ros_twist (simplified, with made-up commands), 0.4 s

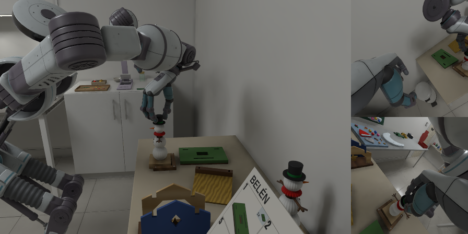R 607 -281 200, 1 -1 -100, -93 -38 -1, 24, tips 21 35 153, 34 79 154, 9 78 154. L 587 24 323, 0 1 -100, -99 12 0, 41, tips 22 -16 147, 22 -101 148, 9 -54 93. Base. Camera 549 -1213 522, 12 94 -33, 99 -13 -1

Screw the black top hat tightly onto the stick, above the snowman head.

right_twist: {linear: {x: 0.001, y: -0.002, z: 0.000}, angular: {x: 0.01, y: 0.00, z: -1.91}}
right_gripper: {position: 0.006}
right_thumb: {thumb_x: 0.001, thumb_y: 0.035, thumb_z: -0.009}
right_index: {index_x: -0.003, index_y: -0.020, index_z: -0.003}
right_middle: {middle_x: -0.002, middle_y: -0.017, middle_z: -0.006}
left_twist: {linear: {x: 0.000, y: 0.000, z: 0.000}, angular: {x: 0.00, y: 0.00, z: 0.00}}
left_gripper: {position: 0.041}
left_thumb: {thumb_x: 0.000, thumb_y: 0.000, thumb_z: 0.000}
left_index: {index_x: 0.000, index_y: 0.000, index_z: 0.000}
left_middle: {middle_x: 0.000, middle_y: 0.000, middle_z: 0.000}
cmd_vel: {linear: {x: 0.000, y: 0.000}, angular: {z: 0.000}}
